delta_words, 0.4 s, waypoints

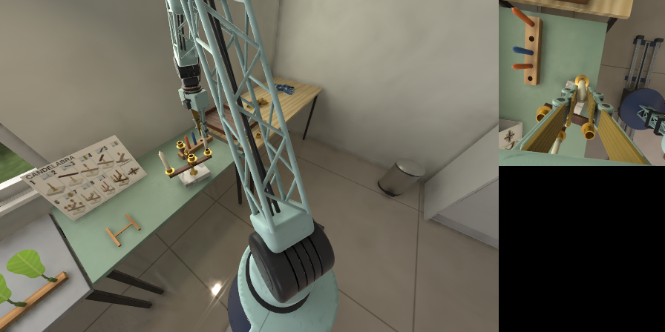R -268 560 801, 0 100 1, 80 1 -60, 20. Base. Camera 1602, 0 73 69, 100 0 0

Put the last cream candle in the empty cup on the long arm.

R left 1 down 5 tipnear 1 close 20 B500500500
